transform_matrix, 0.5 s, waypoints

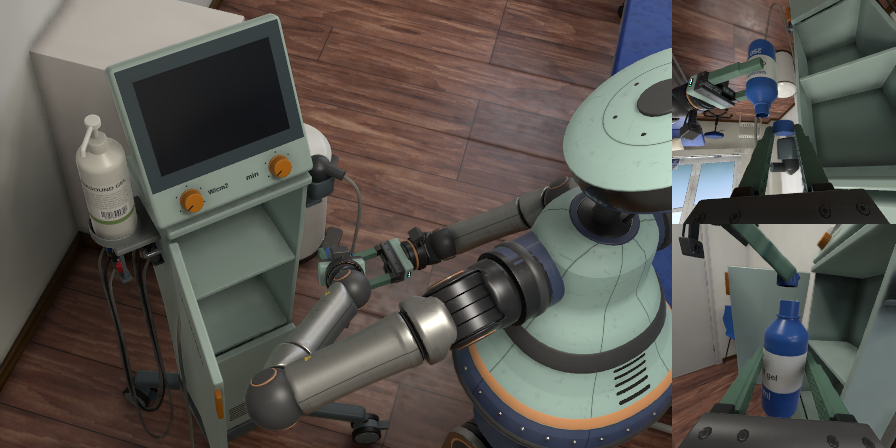R 408 184 851, 14 99 -3, 99 -14 0, 53. L 409 216 962, 72 -30 -63, 38 92 -1, 28. Camera -437 805 2414, 49 -35 -80, -51 -86 5
right matrix: 0.007 0.990 0.139 0.408 0.027 -0.139 0.990 0.184 1.000 -0.004 -0.028 0.851; gripper: 0.053
left matrix: -0.580 0.383 0.719 0.409 0.232 0.924 -0.305 0.216 -0.780 -0.010 -0.625 0.962; gripper: 0.028

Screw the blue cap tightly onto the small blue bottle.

right matrix: 0.007 0.990 0.139 0.408 0.026 -0.139 0.990 0.184 1.000 -0.004 -0.027 0.851; gripper: 0.048
left matrix: -0.554 0.476 0.683 0.403 0.294 0.879 -0.375 0.183 -0.779 -0.007 -0.627 0.958; gripper: 0.023
